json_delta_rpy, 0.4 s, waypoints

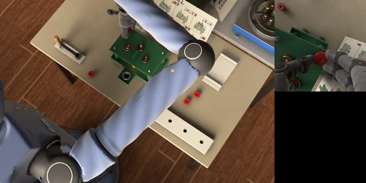R 731 31 979, -1 0 -100, 93 37 -1, 19, tips 0 -23 176, 15 20 177, -15 18 177. Base. Camera 196 -504 2509, 19 20 -96, 59 -81 -5

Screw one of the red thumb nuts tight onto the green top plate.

{"arm": {"position": {"x": 2.5, "y": 0.6, "z": 0.0}, "rotation": {"roll": -0.1, "pitch": -0.2, "yaw": -6.0}, "grip": 0.03, "thumb": {"thumb_x": 0.0, "thumb_y": 22.3, "thumb_z": -10.0}, "index": {"index_x": 0.0, "index_y": -14.6, "index_z": -5.3}, "middle": {"middle_x": 0.0, "middle_y": -12.3, "middle_z": -5.5}}, "base": {"forward": 0.0, "left": 0.1, "turn_left": 0.0}}
